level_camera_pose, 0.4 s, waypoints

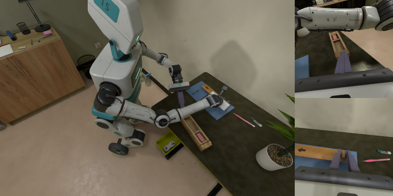R 521 808 587, 67 60 43, 54 0 -84, 23. L 213 779 507, 15 53 -83, -98 0 -18, 0. Base. Camera 855, -1 79 61, 100 2 0
R630702397567560543554500416023 L553695377515553417402500482000 B500500500

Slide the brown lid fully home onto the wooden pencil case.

R630702397567560543554500416000
